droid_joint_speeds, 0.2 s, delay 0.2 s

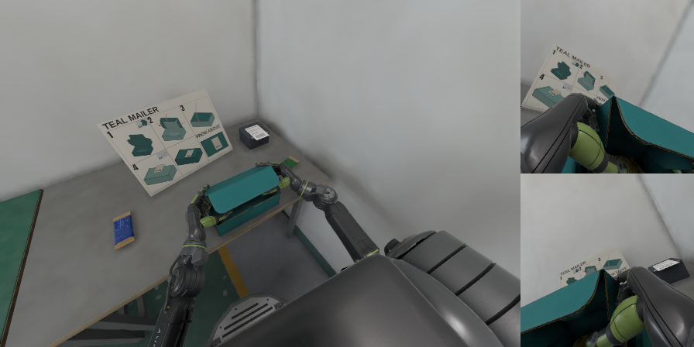R joints -10 25 8 105 117 -38 -25, 452 -204 118, 33 93 -19, 87 -21 45, 61, tips 15 -5 125, 15 99 125, 6 43 74, -10 40 66, -21 39 60. L joints -8 8 -34 114 -52 -13 114, 431 -41 118, 52 -83 -20, -81 -40 -44, 62, tips 15 5 124, 15 -100 125, 6 -44 74, -10 -40 66, -22 -39 60. Torso joints 368. Base. Camera 92 -34 576, 62 -28 -73, -42 -91 0

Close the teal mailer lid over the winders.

[0.24, 0.39, -0.06, -0.19, -0.02, -0.39, 0.05, 0.37, 0.000, 0.000, 0.000, 0.000, 0.000, 0.000, 0.000, 0.000, 0.000, 0.000, 0.000, 0.000, 0.000, 0.000, 0.000, 0.56, 0.77, -0.53, 0.29, 0.76, -0.67, -0.28, 0.38, 0.000, 0.000, 0.000, -0.001, 0.005, 0.001, 0.000, 0.000, 0.000, 0.000, 0.000, 0.000, 0.000, 0.000, 0.000, 0.000, 0.000, 0.000, 0.00]
